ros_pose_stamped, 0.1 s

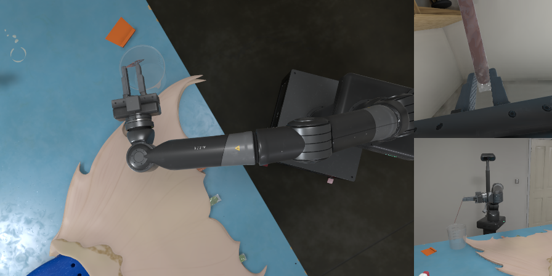R 165 -782 341, -91 -41 -5, 41 -91 0, 24. Camera 332 -535 1145, -6 -2 -100, -26 97 -1
pose: {position: {x: 0.1654, y: -0.7819, z: 0.3407}, orientation: {x: 0.707, y: 0.154, z: -0.675, w: 0.145}}
gripper: {position: 0.0240}

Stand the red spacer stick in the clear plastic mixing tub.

pose: {position: {x: 0.1660, y: -0.7823, z: 0.3386}, orientation: {x: 0.708, y: 0.154, z: -0.674, w: 0.146}}
gripper: {position: 0.0151}
